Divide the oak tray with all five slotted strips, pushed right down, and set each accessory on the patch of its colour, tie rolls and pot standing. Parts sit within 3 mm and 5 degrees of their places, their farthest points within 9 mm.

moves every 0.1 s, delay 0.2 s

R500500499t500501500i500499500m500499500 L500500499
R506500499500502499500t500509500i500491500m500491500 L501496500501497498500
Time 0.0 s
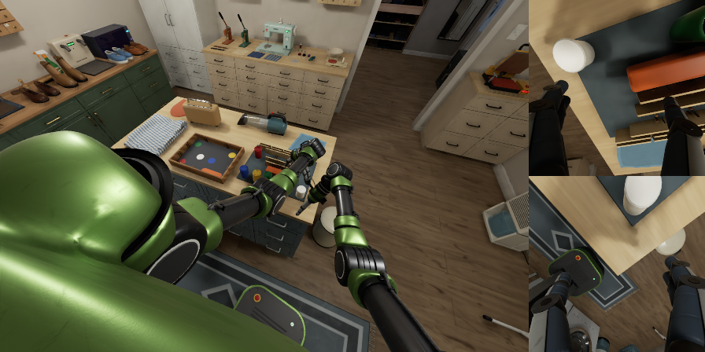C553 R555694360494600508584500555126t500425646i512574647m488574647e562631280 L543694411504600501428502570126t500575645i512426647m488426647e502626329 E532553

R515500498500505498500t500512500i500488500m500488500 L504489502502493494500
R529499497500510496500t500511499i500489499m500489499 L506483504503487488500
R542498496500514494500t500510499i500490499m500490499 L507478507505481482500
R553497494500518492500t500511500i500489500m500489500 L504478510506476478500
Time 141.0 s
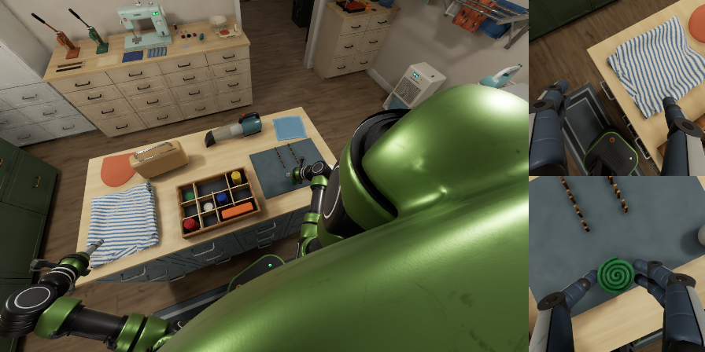C560 R543711377501591542600500498046t500468645i512531647m488531646e538653270 L351669266452586515528499596126t500575645i512426647m488426647e449654217 E466560

R499482499
R496468498500499500500
R491457497500497500500
R476453495500493500500
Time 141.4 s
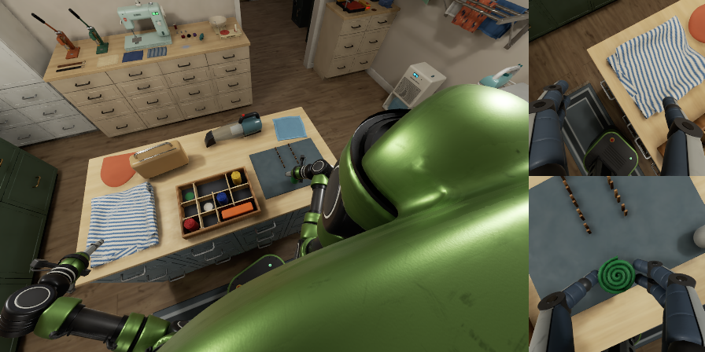C560 R543707377501591542600500498045t500469645i512530647m488531646e538653270 L351668266452586515528499596126t500575645i512426647m488426647e449654217 E466560

R461455492500489500500
R447465490500486500500
R439475489500483500500
R434486489500482500500
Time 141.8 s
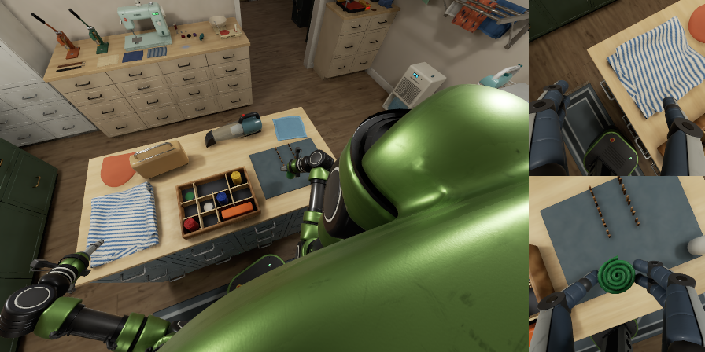C560 R533691376497591542600500507045t500469645i512530647m488531646e538653269 L351668266451586515528499596126t500575645i512426647m488426647e449654217 E466560

R432492489500481501500
R432497489500481501500
R432499489500481501500
R431501488500481501500
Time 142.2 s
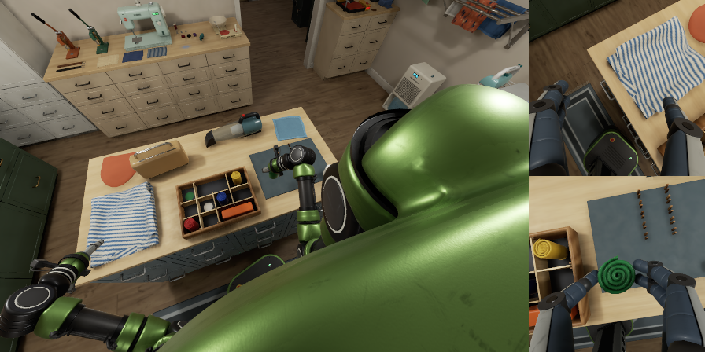C560 R510685372489591540596499529045t500469645i512530647m488531646e541653270 L351669266452586515528499596126t500575645i512426647m488426647e449654217 E466560

R431501488500480501500
R431501489500480501500
R431500489500480501500
R431501489500481501500
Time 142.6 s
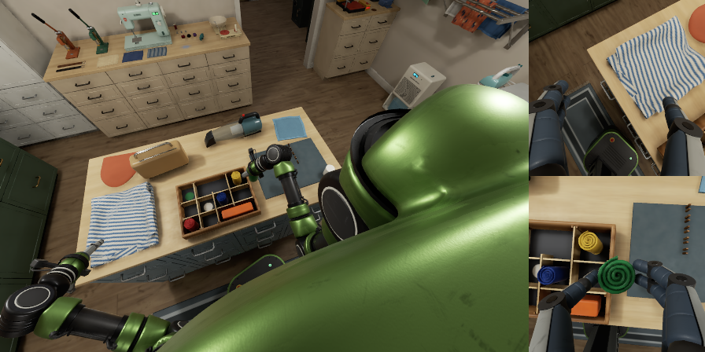C560 R485685368480591536586499551045t500469645i512530647m488531646e541654276 L351669266451586515528499596126t500575645i512426647m488426647e449654217 E466560

R431501489499481501500
R431501489499481501500
R430500489500481501500
R431500489500481500500
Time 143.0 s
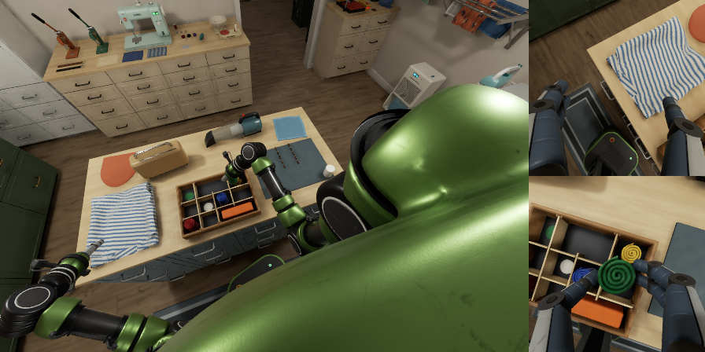C560 R460685364472591530572499570045t500469645i512530647m488531646e536653287 L351669266452586515528499596126t500575645i512426647m488426647e450654217 E466560

R431500489500481500500
R432501489500480500500
R432503489500481501500
R433507489500481501500
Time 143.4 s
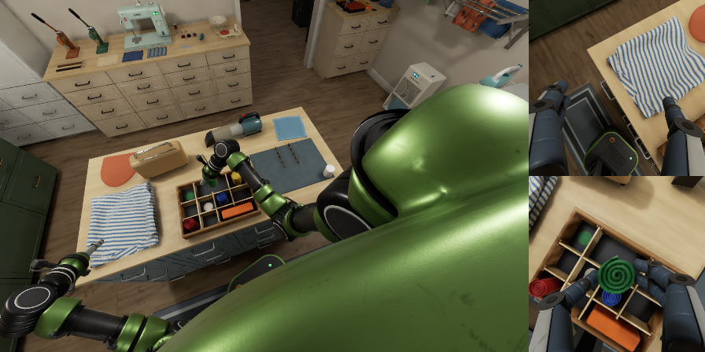C560 R434685360466591522553499585045t500469645i512530647m488531646e523650298 L351669266452586515528499596126t500575645i512426647m488426647e450654217 E466560

R435511489500482501500
R444516490500484500500
R455521492500488500500
R472525495500492501500
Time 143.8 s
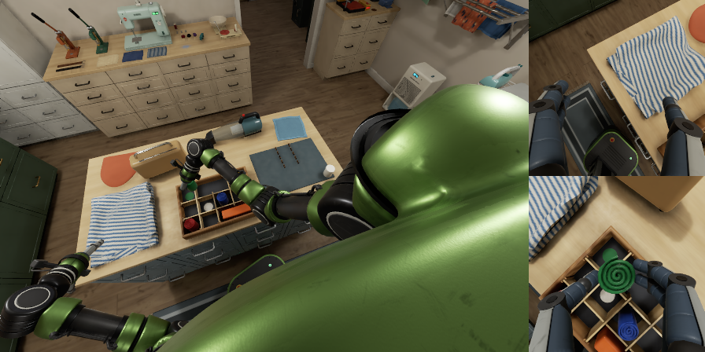C560 R410688356461591513531499595045t500469645i512530647m488531646e506642308 L351669266452586515528499596126t500575645i512426647m488426647e450654216 E466560

R487524497500496501500
R497516498
hold
R501502499
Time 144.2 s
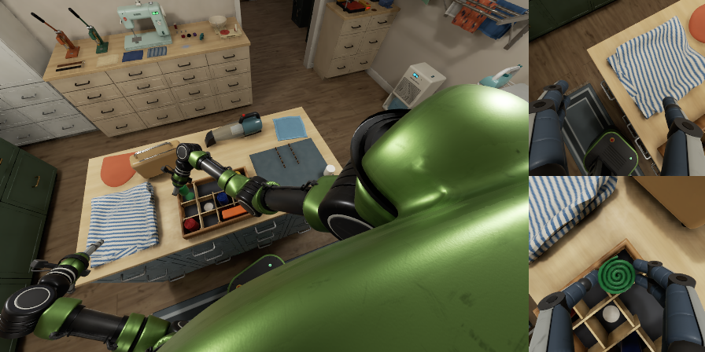C560 R401697354460591509522500597045t500469645i512530647m488531646e496635313 L351669266452586515528499596126t500575645i512426647m488426647e451654216 E466560

hold
hold
hold
R501502500501500499500
R502505501502500498500
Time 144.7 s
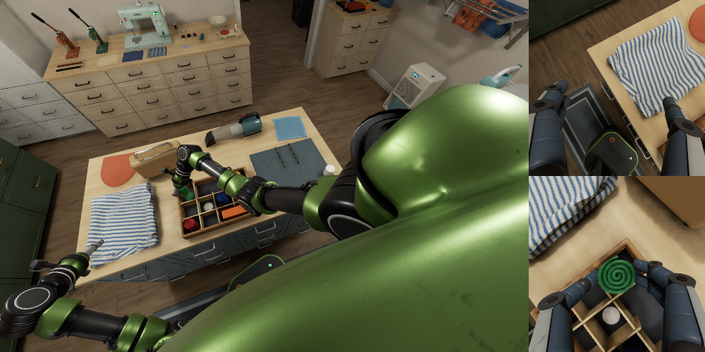C560 R400698354460591509522500597045t500469645i512530647m488531646e495634314 L351669266452586515528499596126t500575645i512426647m488426647e450654216 E466560

R502510500
R502514499
R501519499
R500522499t500510498m500489497
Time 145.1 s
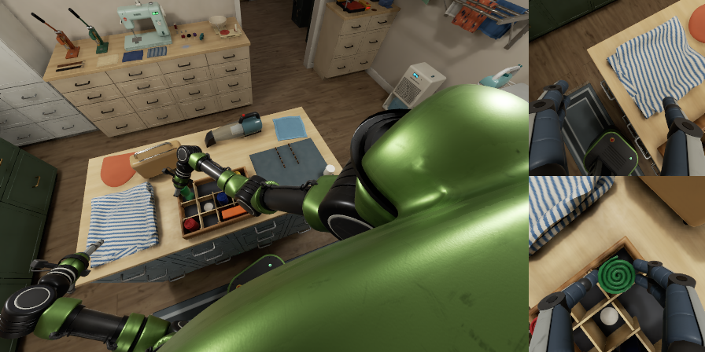C560 R401700354461592511522498597045t500469645i512530647m488531646e495634314 L351669266452586515528499596126t500575645i512426647m488426647e450654216 E466560

R500522499
R501519499
R501515499
R501512499
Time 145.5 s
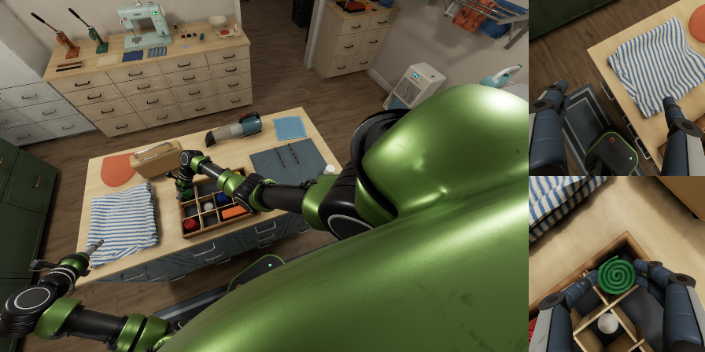C560 R401707354462592511522498597045t500469645i512530647m488531646e493632315 L351669266452586515528499596126t500575645i512426647m488426647e450654216 E466560

R501508499
R500505499
R500503500
hold
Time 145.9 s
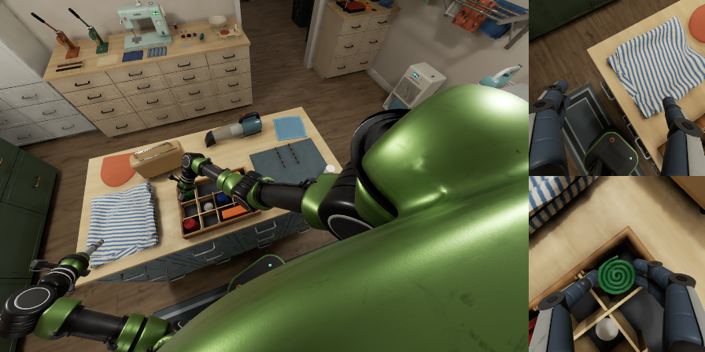C560 R401712354461592511522498597045t500469645i512530647m488531646e491631316 L351669266452586515528499596126t500575645i512426647m488426647e450654216 E466560

hold
R501501499
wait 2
Rt500507499i500494499m500492499
R500500500t500502500i500498500m500497500
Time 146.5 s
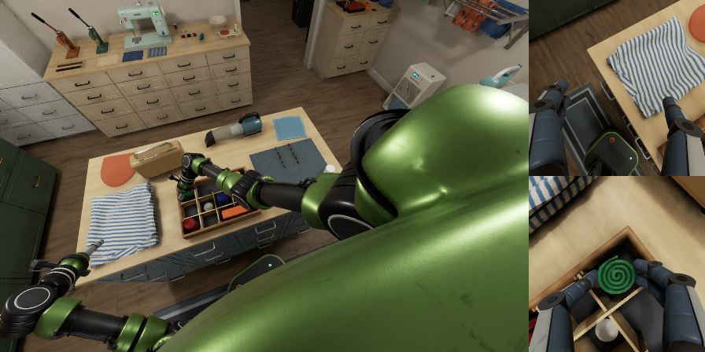C560 R401712354461592511522498597045t500469645i512530647m488531646e491630317 L351669266452586515528499596126t500575645i512426647m488426647e450654216 E466560

Rt500499500i500501500m500501500
R500499500t500498500i500502500m500502500
R500494499t500497500i500503500m500503500
R501487499t500496500i500504500m500504500
R503477499t500488500i500512500m500512500
R508470500501502500500t500484500i500516500m500515500
R522469503500505500500
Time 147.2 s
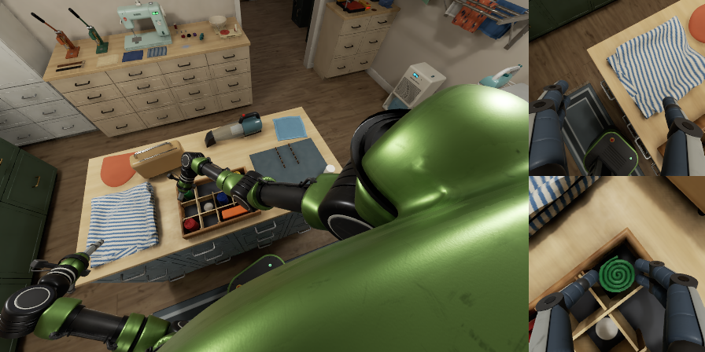C560 R401710354462592511522498597052t500465645i512534647m488534646e492631316 L351669266452586515528499596126t500575645i512426647m488426647e450654216 E466560

R537472505500508500500m500507500
R553479508500511500500
R563485510500514500500
R570491512500516500500
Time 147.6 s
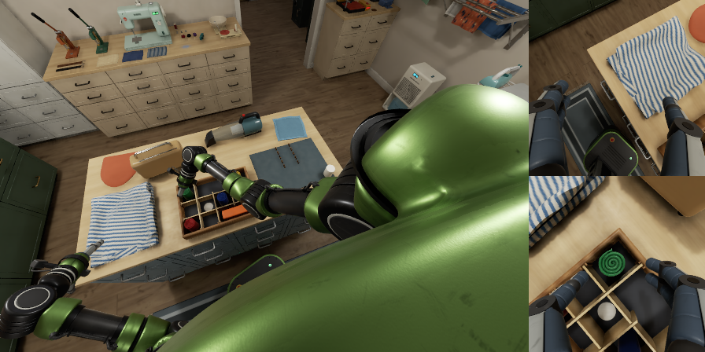C560 R407699356462592513527497596082t500450645i512548647m488549646e501639311 L351669266452586515528499596126t500575645i512426647m488426647e450654216 E466560

R572495512500516500500i500501500
R572499512500516500500
R571500511500516500500
R571501511500517500500
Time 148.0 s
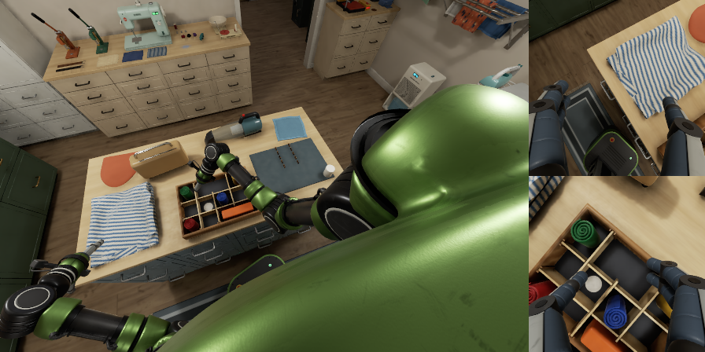C560 R431694360465591520544498590083t500449645i512549647m488550647e518648302 L351669266452586515528499596126t500575645i512426647m488426647e450654216 E466560

R571501511500517500500
R571502512500516500500
R570501512500516500500
R570501512500516500500
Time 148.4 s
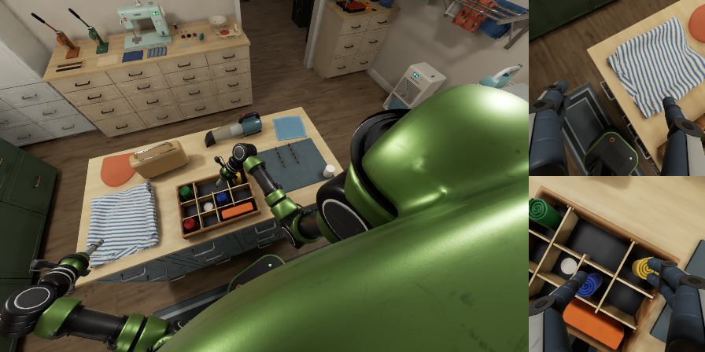C560 R457694365469591526562498578083t500449645i512550647m488550647e532653292 L351669266452586515528499596126t500575645i512426647m488426647e450654217 E466560

R570501512500516499500
R570501512500516499500
R570501512500517499500
R571501512500517500500
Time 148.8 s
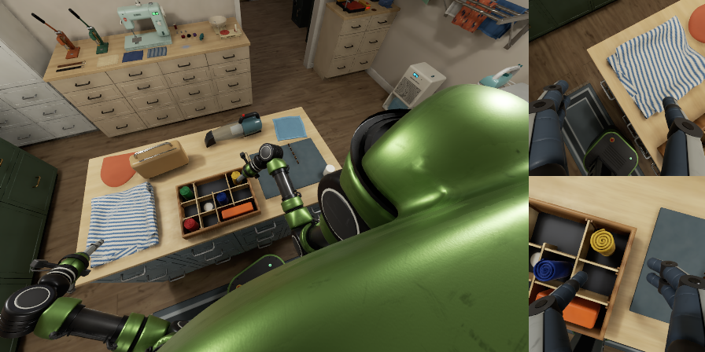C560 R482694370474591532576499565083t500449645i512550647m488550647e539654283 L351669266452586515528499596126t500575645i512426647m488426647e450654217 E466560

R571501512500516500500
R571501512500516499500
R571501512501516499500
R571501512501517499500
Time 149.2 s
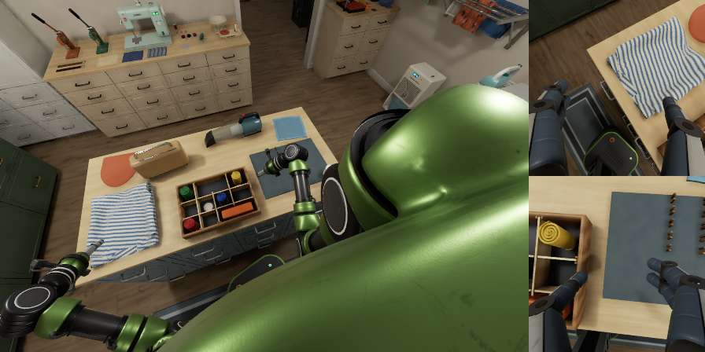C560 R508694375481591536588500548083t500449645i512550647m488550647e540654278 L351669266452586515528499596126t500575645i512426647m488426647e450654217 E466560

R571501513500517499500
R571501513500517499500
R571501513500516499500
R571501513500516500500
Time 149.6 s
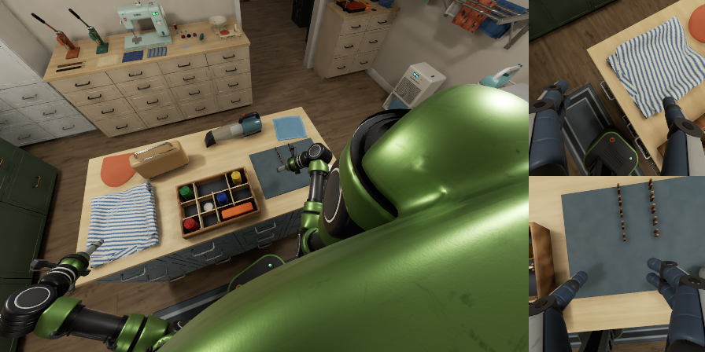C560 R534694380488591539596500529083t500449645i512550647m488550647e540654279 L351669266452586515528499596126t500575645i512426647m488426647e449654217 E466560

R571501513500516500500
R571503513500517499500
R570504512500516499500
R567508512500516499500
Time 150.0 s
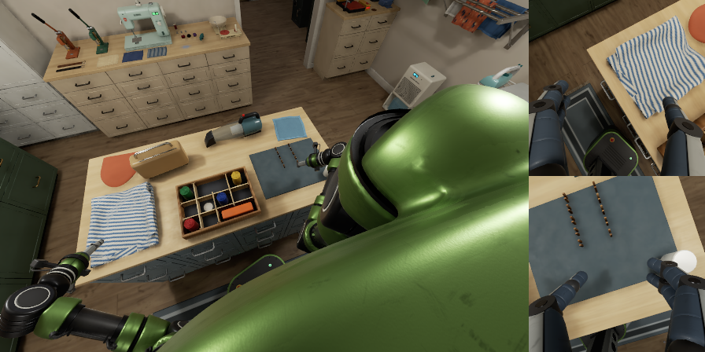C560 R560694385496591540600501509083t500449645i512550647m488550647e543654286 L351669266452586515528499596126t500575645i512426647m488426647e449654217 E466560

R562512511501514499500
R543518507501510499500
R524521503500506499500
R509516500
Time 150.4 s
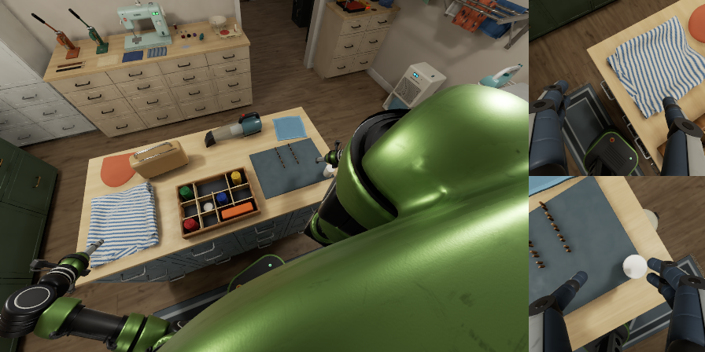C560 R584697390504591540599500489083t500449645i512550647m488550647e551652294 L351668266452586515528499596126t500575645i512426647m488426647e449654217 E466560

hold
hold
hold
hold
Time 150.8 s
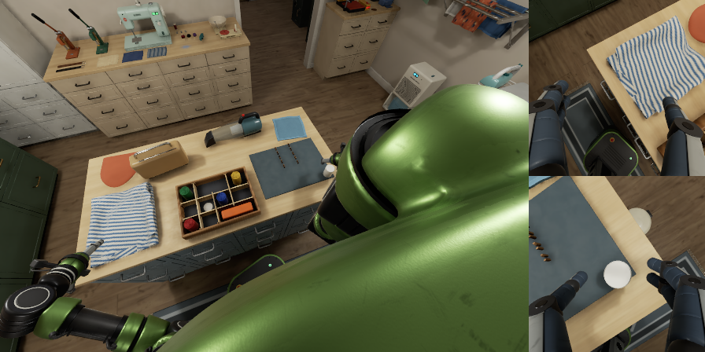C560 R591703391507591540599500484083t500449645i512550647m488550647e553651296 L350668266452586515528499596126t500575645i512426647m488426647e449654217 E466560

R499504498t500505500i500496500m500496500
R499508497t500506500m500495500
R499513497t500506500i500496500m500495500
R499515497t500505500i500495500m500495500
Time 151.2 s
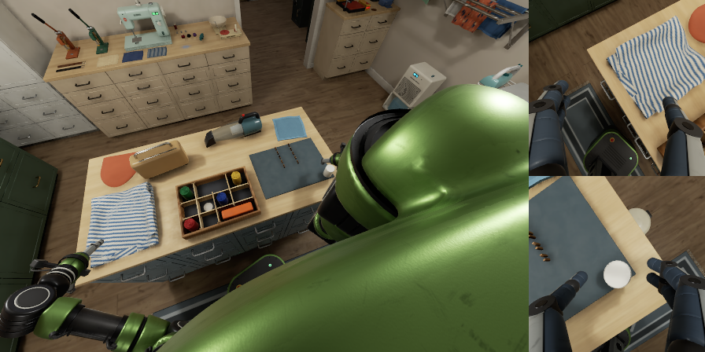C560 R591703391507591540599500484082t500450645i512549647m488549647e553651296 L351668266451586515528499596126t500575645i512426647m488426647e449654217 E466560

R499515497t500505500m500495500
R499515497t500505500i500495500m500495500
R500513498t500505500i500495500m500495500
R500511499t500505500i500495500m500495500
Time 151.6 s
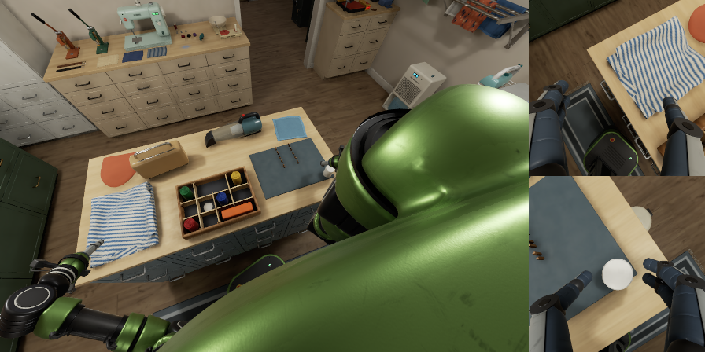C560 R591708391507591540599500484069t500457645i512544647m488543647e553651296 L351669266452586515528499596126t500575645i512426647m488426647e449654217 E466560

R500508499t500505500i500495500m500495500
R500506499t500505500i500495500m500495500
Rt500505500i500495500m500495500
Rt500505500i500495500m500495500
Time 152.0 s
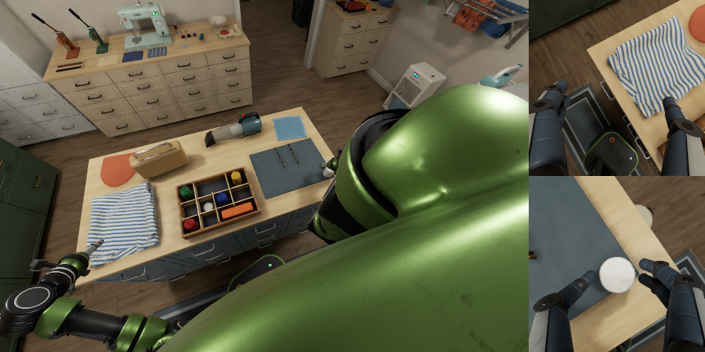C560 R591712390507591540599500484057t500463645i512538647m488537647e553651296 L351668266452586515528499596126t500575645i512426647m488426647e449654217 E466560

Rt500505500i500495500m500495500
Rt500505500i500495500m500495500
Rt500499500i500494500m500499500
Rt500501500i500499500
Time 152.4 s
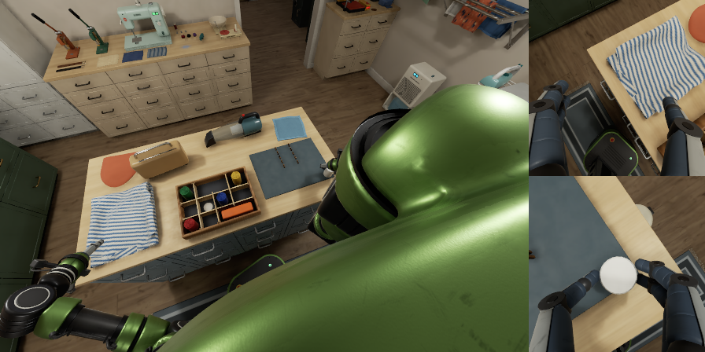C560 R591713390507591540599500484045t500469645i512532647m488532647e553651296 L351669266452586515528499596126t500575645i512426647m488426647e449654217 E466560

Rt500506499i500497499m500496499
Rt500511497i500495498m500493498
Rt500512497i500492498m500491498
R500499498
R500491498i500491498m500490498
R499480498
R495465497501499500500
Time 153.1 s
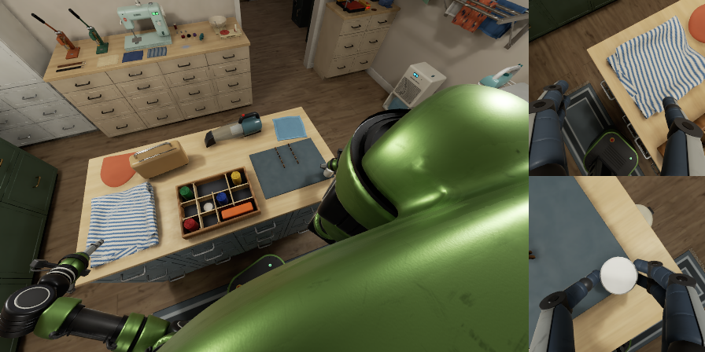C560 R591713390507591540599500484043t500471645i512531647m488531646e553651296 L351668266452586515528499596126t500575645i512426647m488426647e449654217 E466560

R488454495500497501500
R473451490500493501500
R457456486500489500500
R443467481500485500500
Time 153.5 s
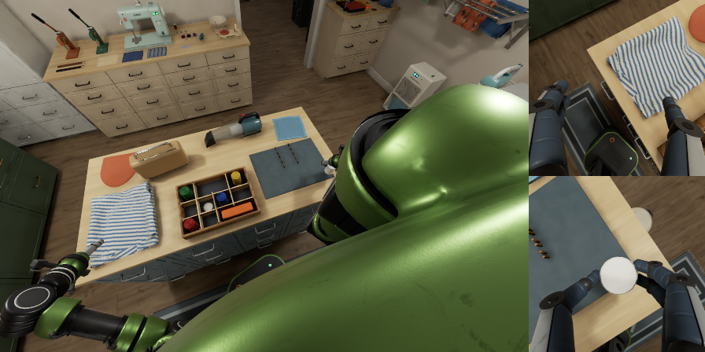C560 R589702390506591541599500485042t500471645i512530646m488531646e552652295 L350668266451586515528499596126t500575645i512426647m488426647e449654216 E466560

R436477479500483500500
R432487478500481501500
R431494478500481501500
R431498478500481501500
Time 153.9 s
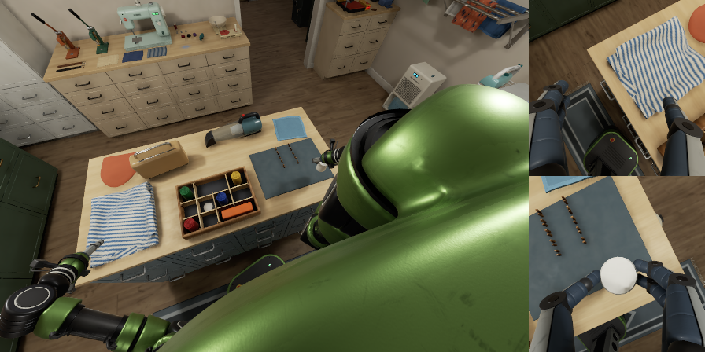C560 R571688384500591541600500502042t500471645i512530646m488531646e545653288 L351669266451586515528499596126t500575645i512426647m488426647e449654217 E466560

R431500477500481500500
R431501477500481500500
R430501477500481501500
R430501477500481501500
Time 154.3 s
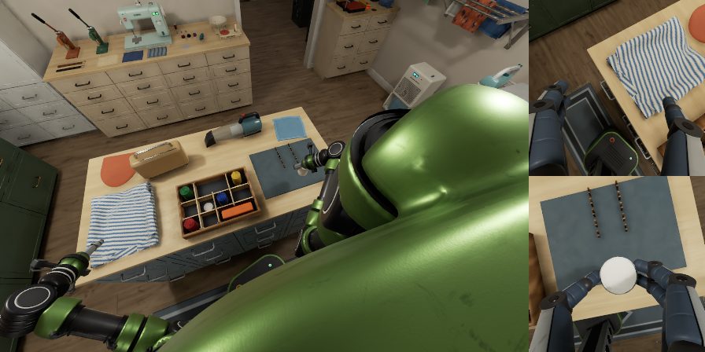C560 R546687376490591539597500525042t500471645i512530646m488531646e540654279 L351669266451586515528499596126t500575645i512426647m488426647e449654217 E466560

R430501478500481501500
R431501478500481501500
R430501478500481501500
R430501478500481501500
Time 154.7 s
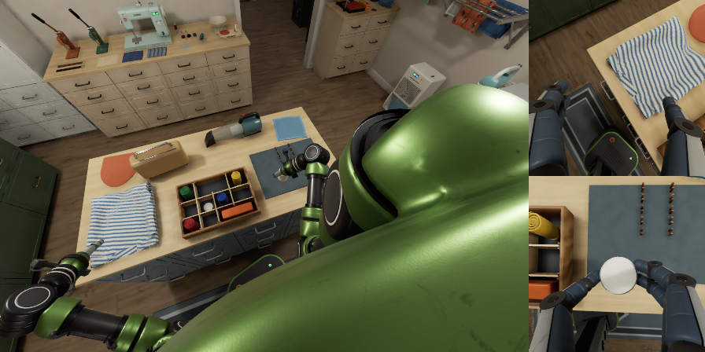C560 R520687368482592536588499547042t500471645i512530646m488531646e540653272 L351669266451586515528499596126t500575645i512426647m488426647e449654217 E466560

R430501478500481501500
R430501478500481502500
R430501478500481502500
R429500478500481501500
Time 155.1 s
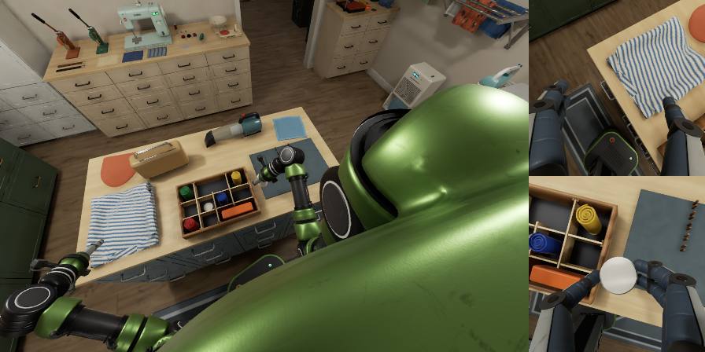C560 R495687360474592531575499566042t500471645i512530646m488531646e542653272 L351669266451586515528499596126t500575645i512426647m488426647e449654217 E466560

R429501478500481501500
R429501478500481501500
R429502479500481501500
R429504479500482501500
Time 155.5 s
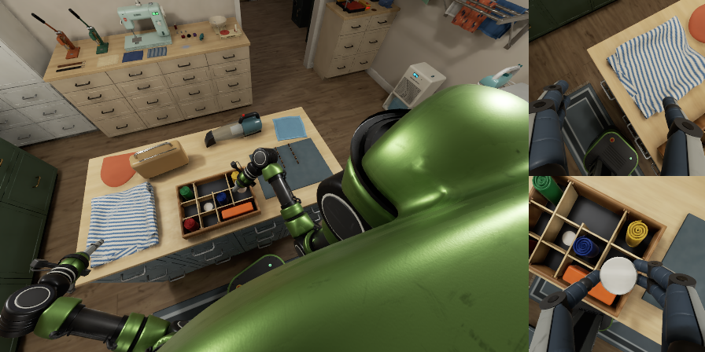C560 R470687352467591524557499582042t500471645i512530646m488531646e540654279 L351669266451586515528499596126t500575645i512426647m488426647e449654217 E466560

R430508479500482501500
R434516480499483501500
R441523482499484501500
R459528488500489501500
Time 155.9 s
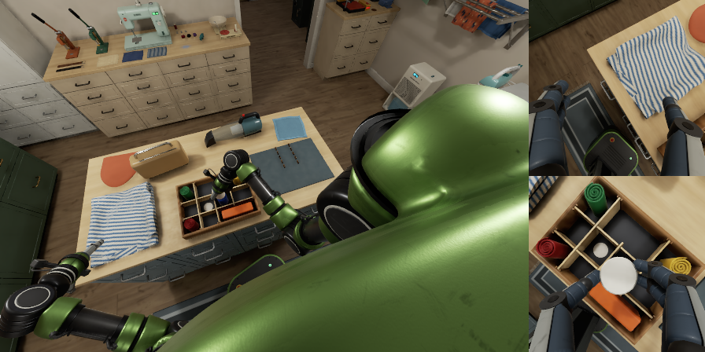C560 R445688344462591516537499593042t500471645i512530646m488531646e531653289 L351669266452586515528499596126t500575645i512426647m488426647e450654217 E466560

R478527493500494501500
R493519497
R499509499
hold
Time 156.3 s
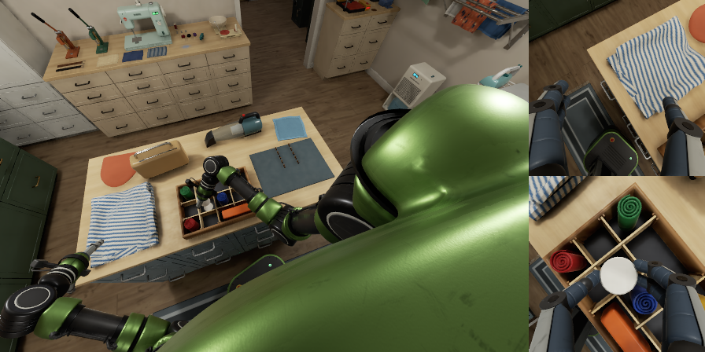C560 R429697339460591509523500597042t500471645i512530646m488531646e522650295 L351669266452586515528499596126t500575645i512426647m488426647e450654216 E466560

R500501500
hold
hold
hold
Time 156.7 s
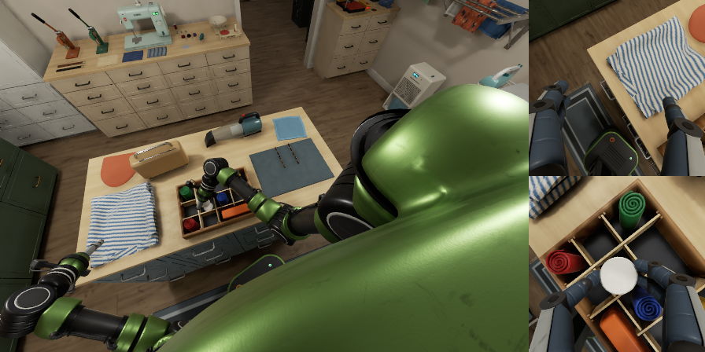C560 R428699339460591509522501597042t500471645i512530646m488531646e521650295 L351669266452586515528499596126t500575645i512426647m488426647e450654217 E466560

R500503499501500500500
R500506500501500499500
R501510500501500499500
R500514500
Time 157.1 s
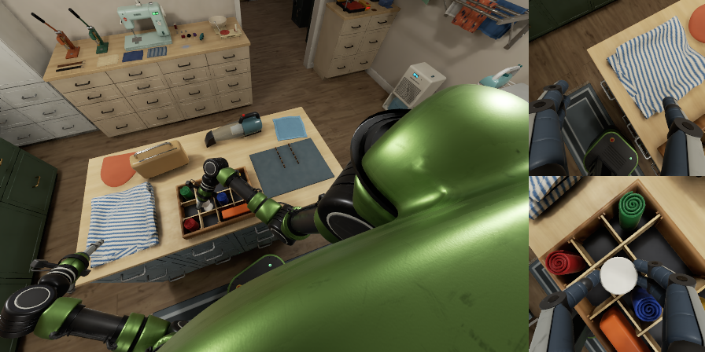C560 R428699339460591509523500597042t500471645i512530646m488531646e521650295 L351669266452586515528499596126t500575645i512426647m488426647e450654217 E466560

R500519499
R500522499
R501522498
R501520499
